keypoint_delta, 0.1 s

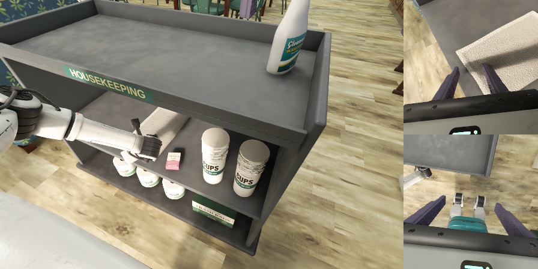R 111 51 202, 0 100 0, 90 0 -43, 128. L -269 618 504, -46 71 54, 76 0 65, 60. Camera 1139, 0 72 69, 100 0 0

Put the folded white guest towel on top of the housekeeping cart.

R500500500 L503506504487500487514500511
